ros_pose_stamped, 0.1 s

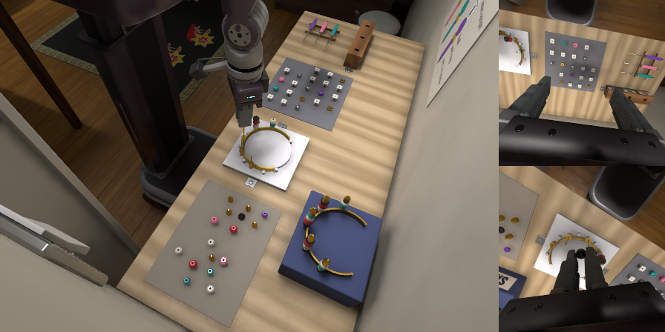R 317 -161 893, 0 -1 -100, -66 75 -1, 15. L 345 137 1061, 0 0 -100, 0 100 0, 94. Base. Camera 518 -566 1398, -22 49 -84, 90 44 3
right_pose: {position: {x: 0.3171, y: -0.1608, z: 0.8931}, orientation: {x: 0.352, y: -0.936, z: 0.005, w: 0.002}}
right_gripper: {position: 0.0149}
left_pose: {position: {x: 0.3448, y: 0.1373, z: 1.0614}, orientation: {x: 0.000, y: -1.000, z: 0.002, w: 0.002}}
left_gripper: {position: 0.0940}
base: {forward: 0.0000, left: 0.0000, turn_left: 0.000}

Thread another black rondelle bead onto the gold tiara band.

right_pose: {position: {x: 0.3175, y: -0.1455, z: 0.8924}, orientation: {x: 0.347, y: -0.938, z: 0.000, w: 0.002}}
right_gripper: {position: 0.0080}
left_pose: {position: {x: 0.3450, y: 0.1370, z: 1.0616}, orientation: {x: 0.000, y: -1.000, z: 0.002, w: 0.001}}
base: {forward: 0.0000, left: -0.0002, turn_left: 0.001}
